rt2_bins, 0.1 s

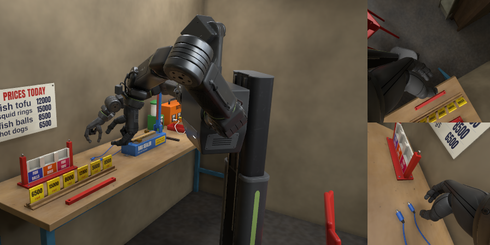R 470 -488 100, -3 5 -100, 99 -12 -3, 27, tips 12 20 105, 20 59 105, 5 59 105, -8 34 56, -18 33 50. L 413 104 302, 71 -34 -61, 45 -45 77, 26, tips 12 -20 105, 20 -59 105, 5 -58 105, -9 -34 56, -18 -33 50. Base. Camera 462 1132 627, -25 -93 -26, -97 25 4

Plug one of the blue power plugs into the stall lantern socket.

0 128 125 124 128 126 121 172 128 128 128 128 128 128 128 128 128 128 128 128 128 128 128 128 128 128 128 128 128 172 128 128 128 128 128 128 128 128 128 128 128 128 128 128 128 128 128 128
